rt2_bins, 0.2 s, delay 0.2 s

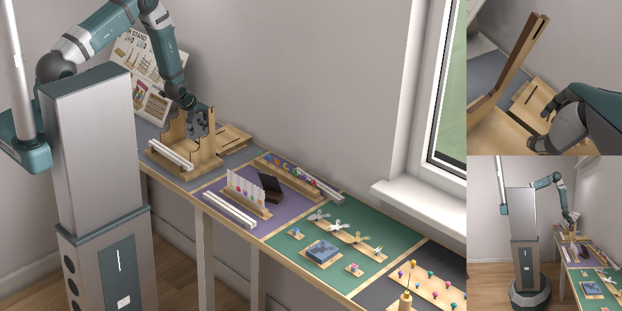R 85 -524 922, 4 5 -100, -4 -100 -5, 23, tips 15 21 125, 16 73 126, 6 43 74. Base. Camera -1671 875 2245, 63 -56 -54, -67 -74 -1

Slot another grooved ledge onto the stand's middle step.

0 127 94 134 133 127 126 194 128 128 128 128 128 128 128 128 128 128 128 128
